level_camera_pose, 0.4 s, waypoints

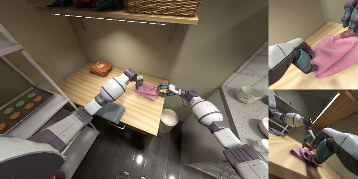R 237 621 540, -75 58 33, -52 -82 24, 34, tips 22 31 153, 30 86 154, 6 86 154. L 46 652 629, 0 100 1, -50 0 -87, 34, tips 21 -32 154, 30 -86 155, 6 -85 154. Base. Head 12 48. Camera 1507, 0 74 67, 100 0 0
R559655385425558533448418524034t500500500i500500500m500500500 L512663407500600501450500413034t500500500i500500500m500500500 B500500500 E500500

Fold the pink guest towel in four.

R556657384424557533448418524034i500501500 L512663407500600501450500413032t500499500i500501499
